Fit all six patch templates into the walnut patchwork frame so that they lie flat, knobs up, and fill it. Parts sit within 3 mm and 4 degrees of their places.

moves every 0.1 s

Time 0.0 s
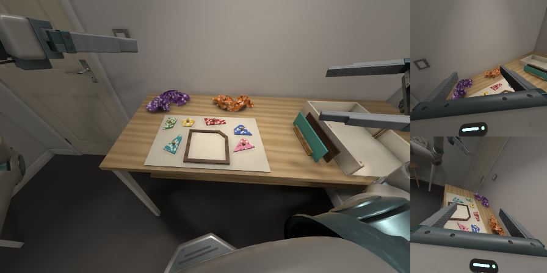C546 R570539328418527550540465585128e639603288 L445517347548524585587498451128e366571293

R499499498 L499499498
R499498498 L499498498
R499494498e500496500 L499495498e500497500
R499489499e500490500 L499490499e500492500
R499483499e499485500 L499483499e500486500
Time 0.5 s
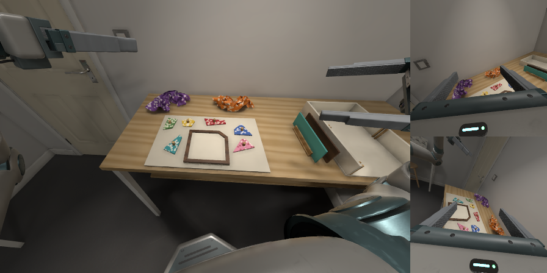C546 R570539328418527550540465585128e640602288 L445517347548524584587498451128e366571293

R500478498e499480500 L499478498e500481500
R500473498e500474500 L499473498e500475500
R500468498e502469501 L499469498e500471501
R499467499e503467501 L499467498e500469501
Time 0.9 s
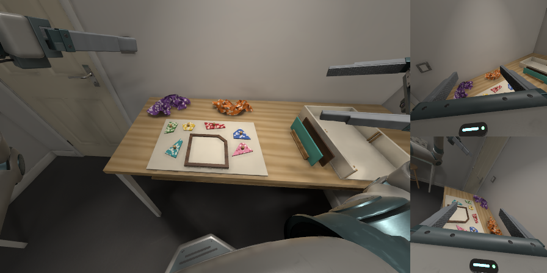C546 R570538328418527550540465585128e640601288 L445517347548524584587498451128e366570293

R499467499e503468501 L499467498e501470501
R499470498e501471500 L500470498e501472501
R499471498e500472500 L500471499e500473500
R499472498e500473500 L500472499e500474500
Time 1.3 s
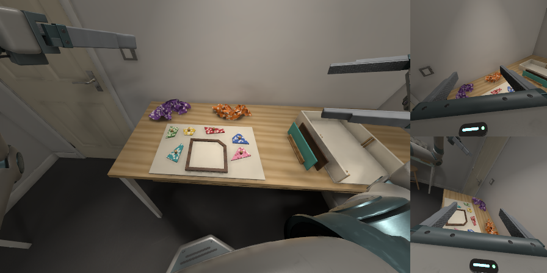C546 R570537328418527550540465585128e641600289 L445516347548524584587498451128e366568293

R499473498e499474500 L499473498e500475500
R499472498e500473500 L499472498e500475500
R499473498e499474500 L499473498e500475499
R499472498e500473500 L499472498e500474500
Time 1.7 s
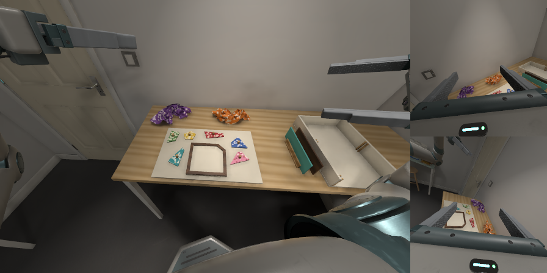C546 R570537328418527550540465585128e641600289 L445516347548524584587498451128e366568293

R499473499e500474500 L499473498e500475500
R499473499e500474500 L499473498e500476500
R499474499e499475500 L499474498e500477500
R499473498e499474500 L499473498e500476500
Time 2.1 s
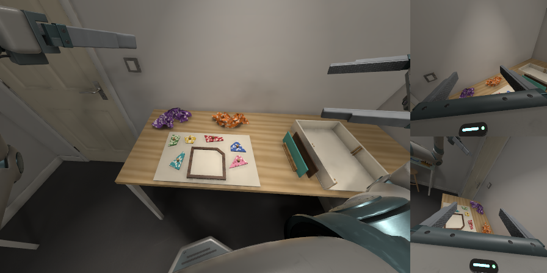C546 R570537328418527550540465585128e641601289 L445516347548524584587498451128e366569293

R499472498e500473500 L499472498e500475500
R499472498e499474500 L499473498e500475500
R499471498e500473500 L499472498e500474500
R499472498e499473500 L499472498e500475500
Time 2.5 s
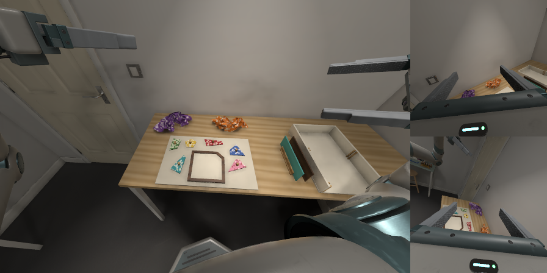C546 R570537328418527550540465585128e640602289 L445516347548524584587498451128e366570293

R499471498e500473500 L499471498e500474500
R499472498e499473500 L499472498e500474500
R500471498e500472500 L499471498e500473500
R500472498e500473500 L499472498e500474500
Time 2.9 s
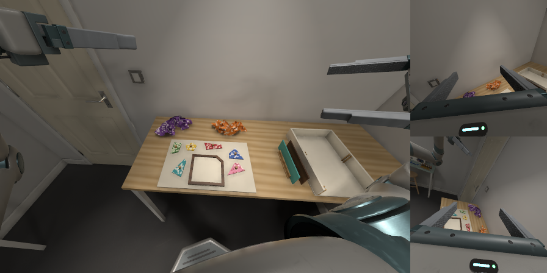C546 R570537328418527550540465585128e640602289 L445516347548524584587498451128e366570293

R499472498e500474500 L499472499e500475500
R499475498e498476500 L499475499e500477499
R499479498e496480499 L499479498e500481498
R499484498e496486499 L499485498e500487498
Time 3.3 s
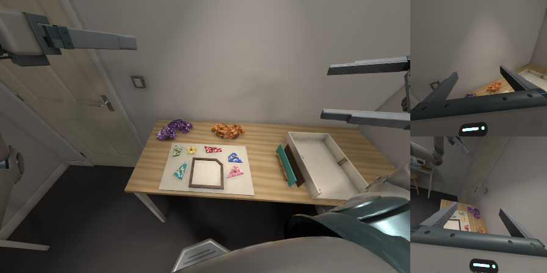C546 R570538328418527550540465585128e640602288 L445517347548524584587498451128e366570293

R499490498 L499490498
L499495498
hold
hold
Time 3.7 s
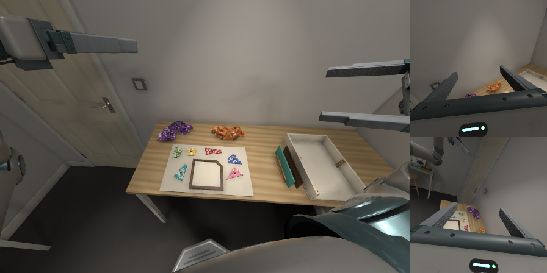C545 R570539328418527550540465585128e639604288 L445518347548524584587498451128e366571293

hold
R499498498
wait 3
R498498500500499500500
R496498501500498500500
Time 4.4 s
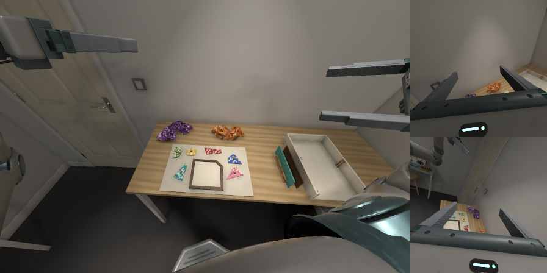C546 R570539328418527550540465585128e640603288 L445517347548524584587498451128e366571293

R494498503500496500500
R492499504500495500500
R490499506499494500500
R489499507499493501500
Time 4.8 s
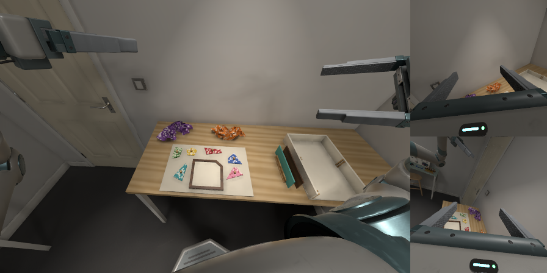C546 R568539330415527545536466587128e639603289 L445517347548524585587498451128e366571293

R487499509498492501500
R486499511498491501500
R484500514498491501500
R482501516498490502500
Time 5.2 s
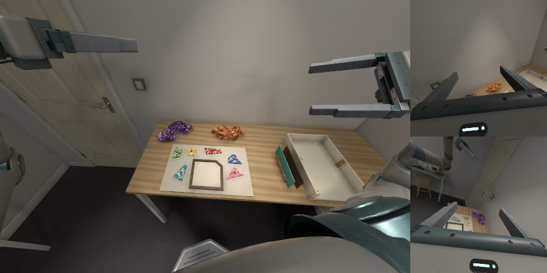C546 R564539333411527537528468591128e639601291 L445517347548524585587498451128e366571293

R480503518498490502500
R479505520498490503500
R478507522497490503500
R476509524497490503500
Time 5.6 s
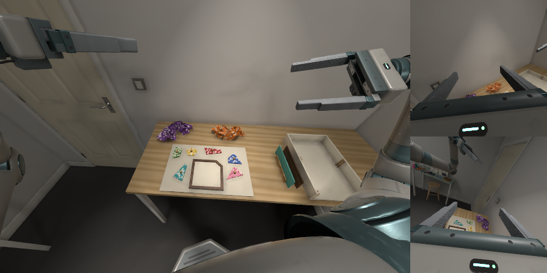C546 R558540340407526525518471594128e638600295 L445517347548524585587498451128e366571293

R475513526496491503500e497494511
R474516527496491503500e498494510
R473521529495492503500e498494509
R473525530495493502500e498494510
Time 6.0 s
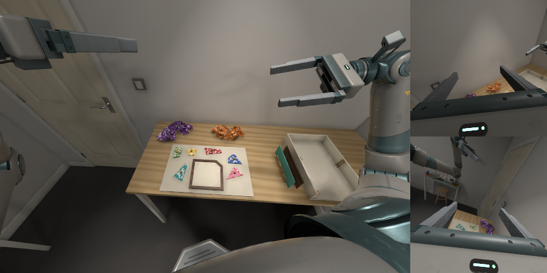C546 R548546350403523512506477597128e637598298 L445517347548524585587498451128e366571293

R472530532495494502500e497494511
R472535532494496501500e497495510
R473540532494497501500e497495510
R474546531494498500500e497495509
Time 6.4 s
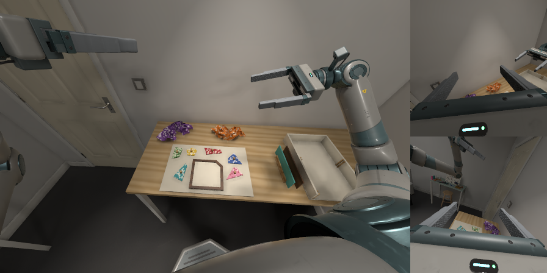C546 R540555360402522504500483599128e636597302 L445518347548524585587498451128e366571293

R475552531494499500500e498495508
R477557529495500498500e498495508
R480562527495501497500e498495508
R483566524495501496500e498495508
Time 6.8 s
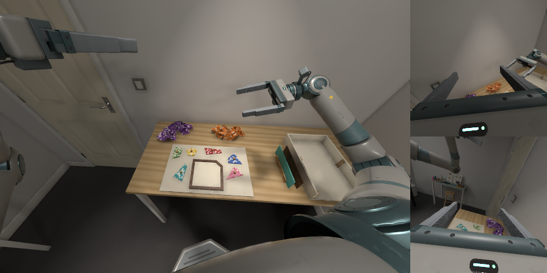C546 R531576372403523500498490600128e636595304 L445517347548524585587498451128e366571292

R486570521495502495500e498495507
R489572518496502494500e498495507
R493574515496503493500e499495506
R498574512497503492500e499495506
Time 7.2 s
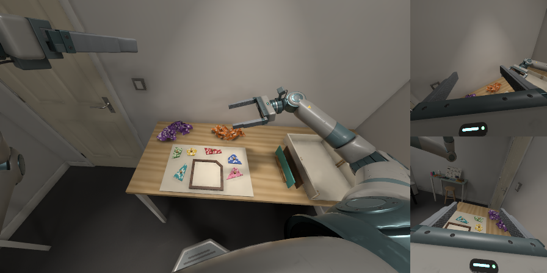C546 R527600379404528500499496600128e635594306 L445517347548524585587498451128e366571292

R502574509497503492500e499495505
R505573505498503491500e499495505
R509572502498503490500e499496504
R512569499498503490500e499497504
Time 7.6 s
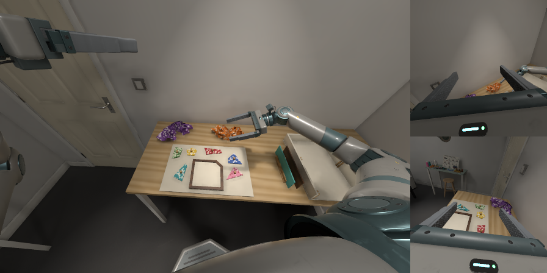C546 R528625381407537502502499600128e635592307 L445518347548524585587498451128e366571292

R515565498499502490500e499497504
R516561496499502490500e499498503
R517557494500501490500e499498503
R517551493500501491500e499498503
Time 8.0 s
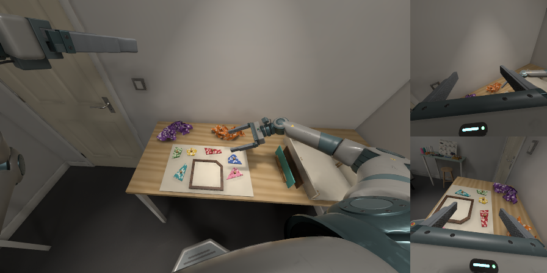C546 R533644381411545503504500600128e636591308 L445517347548524585587498451128e366571292

R517545493500501492500e499498503
R517539493500501493500e499498503
R516534493500501493500e499499502
R514527494500501494500e499499502
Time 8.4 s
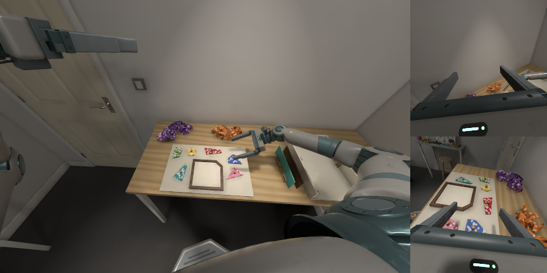C546 R539659379415553504505500600128e636591308 L445517347548524585587498451128e366571292

R511521494500500495500e499500502
R508514496
R505509496500500498500
hold
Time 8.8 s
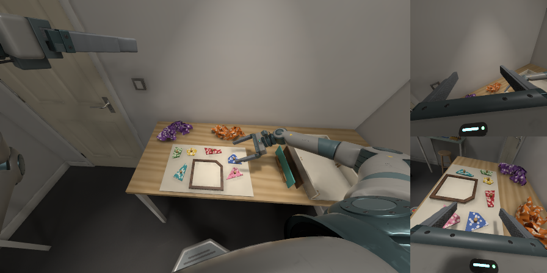C546 R542666378418557504505500600128e636590308 L445517347548524585587498451128e366571293

hold
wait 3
R499498499
R498497498
hold
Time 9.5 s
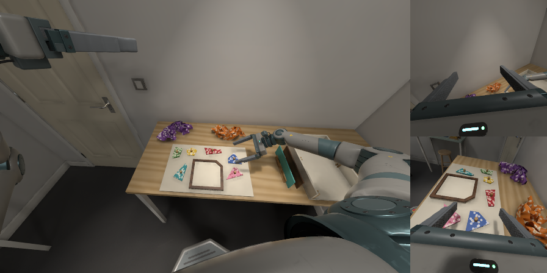C546 R543667377418557504505500600128e636590308 L445517347548524584587498451128e366571293

hold
hold
R500506498500500499460
R500514499500500499460
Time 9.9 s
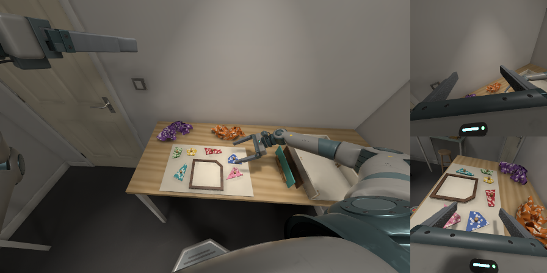C546 R542668377419558504505500600111e636590308 L445517347548524584587498451128e366571293

R500522498500500499460
R499525499500500500460
R499526499500500500460
R499524499500500500476
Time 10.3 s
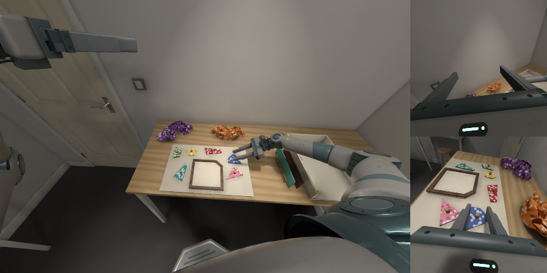C546 R542676377419558504505500600035e633595308 L445517347548524584587498451128e366571292

R500520499
R500515499
R500508499
hold
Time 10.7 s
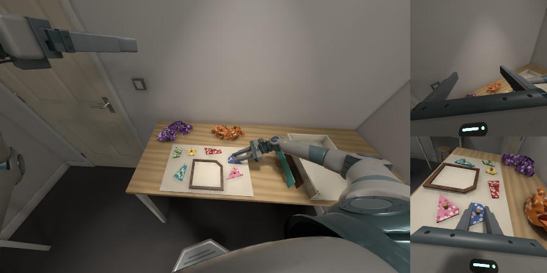C546 R543681377419558504505500600034e631599308 L445517347548524584587498451128e366571293

R499500498
R499499499500500500475
hold
R499499499
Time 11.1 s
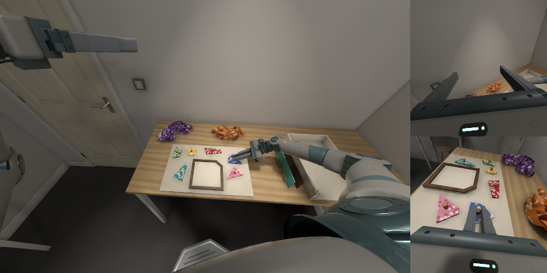C546 R542682377418558504505501600013e631599308 L445517347548524584587498451128e366571293

hold
hold
hold
R500499499500500500490
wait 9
R500490499
R498480498500502499500
R490467497500508499500
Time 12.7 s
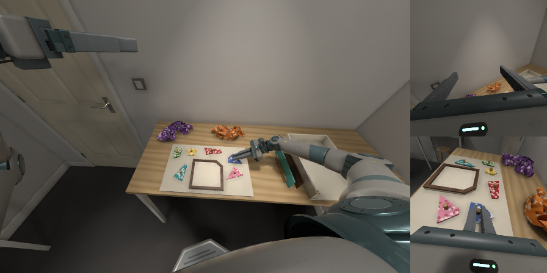C546 R543681377419558504505501600013e632598308 L445517347548524584587498451128e366571293

R481462495500514500500
R474469493501520500500
R472481492501522501500
R477491493500518501500
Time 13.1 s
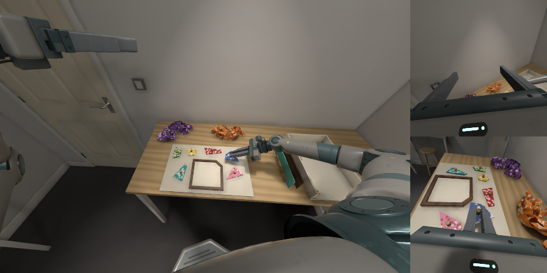C546 R536670376422559520525500597013e638589306 L445517347548524585587498451128e366571293

R484495496500512501500
R490497498500508501500
R492499498500506500500
R493500497500506500500
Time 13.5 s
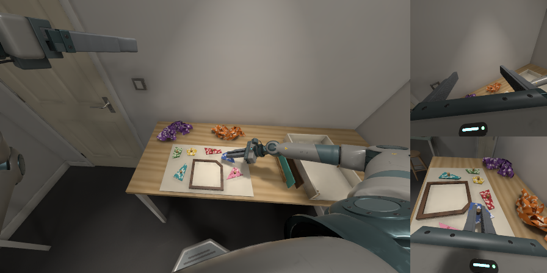C546 R531669375424558530537500593013e638586307 L445517347548524584587498451128e366571292

R491497496500505501500e495487515
R485494494500504503500e492484520
R486494495500504502500e490477527
R491499497500506500500e487473530
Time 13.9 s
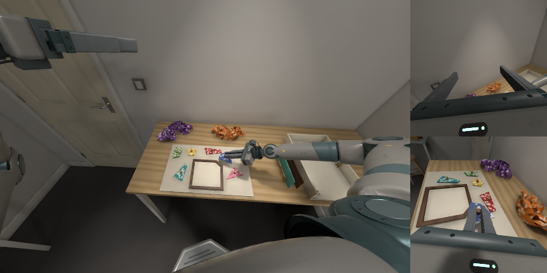C546 R527669374425556534542501591013e636581313 L445517347548524585587498451128e366571293

R492501498500511498500e483473533
R488503496500515497500e479482532
R482502494500519497500e475492531
R478502493499522498500e470503530
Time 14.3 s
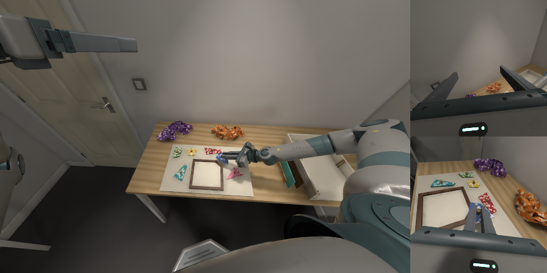C546 R524668374430557543552501585013e631574323 L445517347548524585587498451128e366571292

R474501492499524499500e466512529
R472500492500524499500e461521528
R471499492500525499500e456528527
R472500492500525499500e451533525
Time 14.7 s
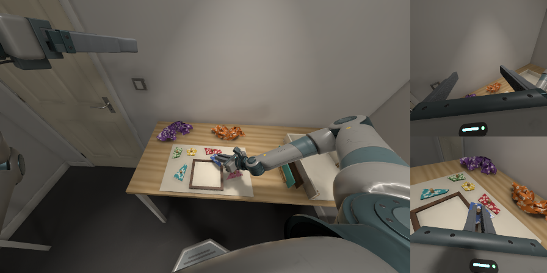C546 R515669372444558559573500568013e619579332 L445517347548524585587498451128e366571293

R472499492500525500500e447535523
R472499492501525500500
R471499491501525500500
R472499491501525500500
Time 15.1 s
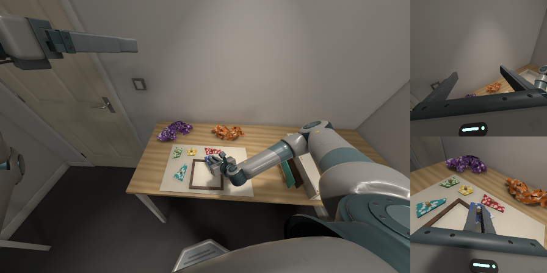C546 R505669369466559573591500542013e601592339 L445518347548524585587498451128e366571292

R472499491500525500500
R472499491500525500500
R473502491500524499500
R475505491501522499500
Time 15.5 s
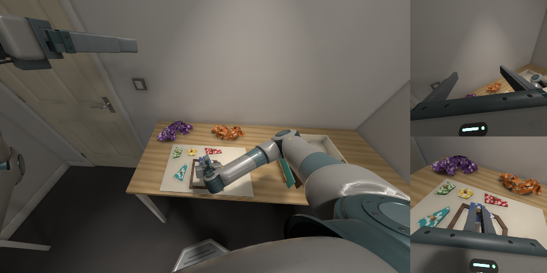C546 R495670366488559580599500515013e580605341 L445518347548524585587498451128e366571292

R480509493501517500500
R487512494501512500500
R494512496500507500500
R498508498
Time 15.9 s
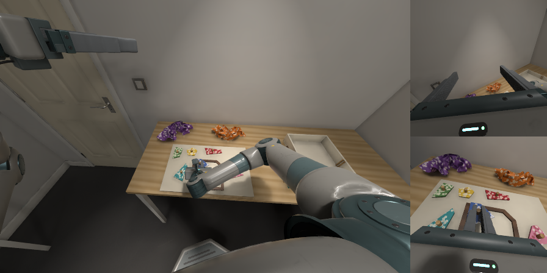C546 R490673364502558581600500498013e566613338 L445518347548524585587498451128e367571293

hold
hold
hold
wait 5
R502499499
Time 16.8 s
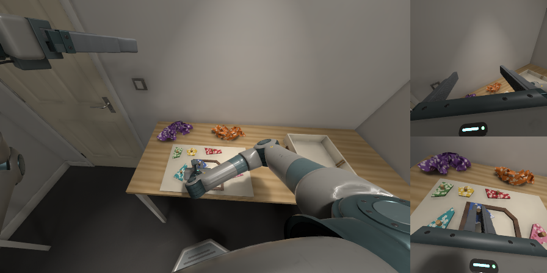C546 R490674364502559581600500497013e566614338 L445518347548524585587498451128e366571293

hold
hold
hold
R500503499
R500507499
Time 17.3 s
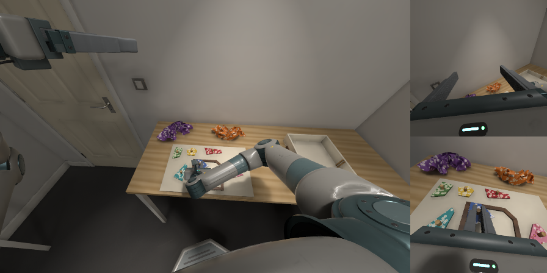C546 R490675364502559581600500497013e566614338 L445518347548524585587498451128e366571293

R500509498
R500508498
R500507498
R500507499
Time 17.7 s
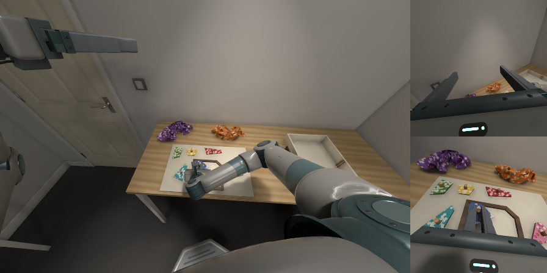C546 R490678364502559581600500497013e565615337 L445518347548524585587498451128e366571292

R500506499
R500505500
R500503500
hold
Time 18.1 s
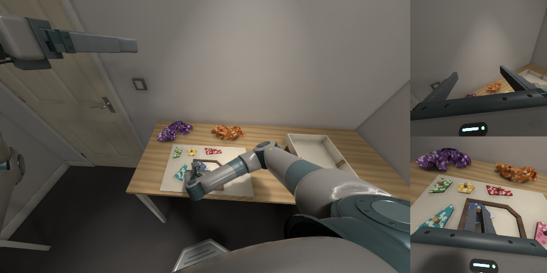C546 R490680364502559581600500497013e565616336 L445518347548524585587498451128e366571293

R500500500
R500500500500500499521
hold
hold
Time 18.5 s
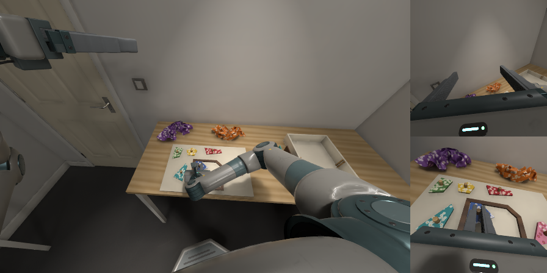C546 R489680365503558581600499497013e564616336 L445517347548524585587498451128e366571293

R500500500500500500500
hold
hold
hold
